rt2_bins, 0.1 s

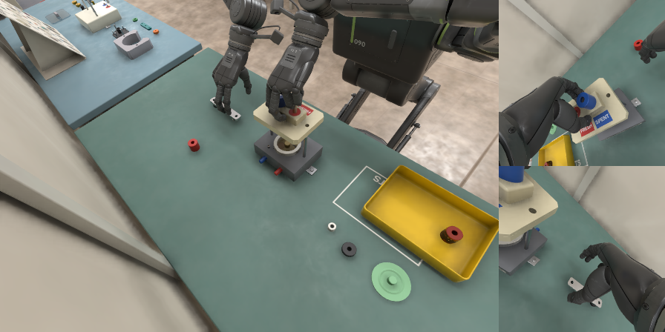R 473 -190 99, 0 0 -100, 100 10 0, 81, tips 15 -2 125, 24 94 125, 6 94 126, -10 40 66, -22 39 59. L 470 -2 181, 0 12 -99, -100 1 0, 32, tips 15 -23 124, 23 -70 125, 6 -70 125, -10 -41 57, -22 -41 52. Base. Camera 795 287 606, -31 -47 -83, -71 69 -13

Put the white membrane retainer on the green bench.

0 128 141 132 128 128 133 40 128 128 128 128 128 128 128 128 128 128 128 128 128 128 128 133 133 133 128 128 128 209 128 128 128 128 128 128 128 128 128 128 127 127 128 128 128 128 128 128
